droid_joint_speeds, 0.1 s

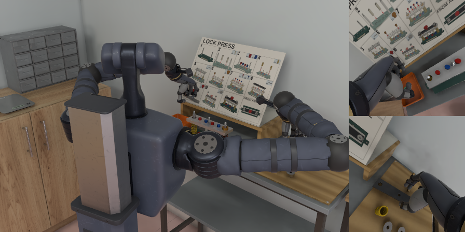R joints 118 76 -111 118 -114 73 -117, 510 -369 884, 0 0 -100, 95 -30 0, 44, tips 15 17 124, 23 76 125, 6 76 125, -10 40 66, -21 39 59. L joints 102 35 -84 104 73 -78 55, 559 69 949, 1 0 -100, -96 29 0, 23, tips 16 -21 106, 17 -73 107, 6 -43 74, -10 -41 66, -21 -39 59. Torso joints 525. Base. Camera -777 -562 1561, 81 42 -42, 46 -89 -1

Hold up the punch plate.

[0.01, -0.01, 0.00, 0.00, 0.01, 0.01, 0.00, 0.54, 0.000, 0.000, 0.000, 0.000, 0.000, 0.000, 0.000, 0.000, 0.000, 0.000, 0.000, 0.000, 0.000, 0.000, 0.000, 0.10, -0.47, 0.06, 0.01, -0.02, -0.23, 0.45, 0.77, 0.000, 0.000, 0.000, 0.000, 0.000, 0.000, 0.000, 0.000, 0.000, 0.000, 0.000, 0.000, 0.000, 0.000, 0.000, -0.003, 0.000, 0.000, 0.00]
